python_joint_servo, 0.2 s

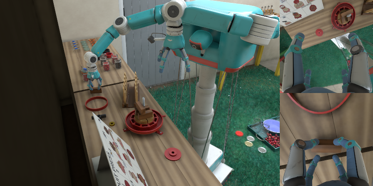R joints 48 66 -83 53 -75 54 -103, 439 -587 864, 0 1 -100, 9 -100 -1, 51, tips 0 -32 123, 32 0 123, 0 32 123, -33 0 123. L joints 98 38 -67 81 -78 101 -24, 481 96 1261, 0 0 -100, 0 -100 0, 126, tips 0 73 123, 73 0 123, 0 -73 123, -73 0 123. Torso joints 601. Base. Camera 1167 614 1664, -58 -61 -53, -71 71 -3
right.servo_j([0.830, 1.143, -1.443, 0.918, -1.317, 0.936, -1.801])
right.gripper.move(0.051)
right.move_thumb(0.000, -0.032, 0.123)
right.move_index(0.032, 0.000, 0.123)
right.move_middle(0.000, 0.032, 0.123)
right.move_ring(-0.033, 0.000, 0.123)
left.servo_j([1.708, 0.659, -1.171, 1.420, -1.366, 1.760, -0.424])
left.gripper.move(0.126)
left.move_thumb(0.000, 0.073, 0.123)
left.move_index(0.073, 0.000, 0.123)
left.move_middle(0.000, -0.073, 0.123)
left.move_ring(-0.073, 0.000, 0.123)
torso.move(0.601)
base.move(0.000, 0.000, 0.000)

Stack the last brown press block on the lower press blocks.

right.servo_j([0.817, 1.113, -1.439, 0.875, -1.312, 0.927, -1.821])
right.move_thumb(0.000, -0.033, 0.123)
right.move_index(0.031, 0.000, 0.123)
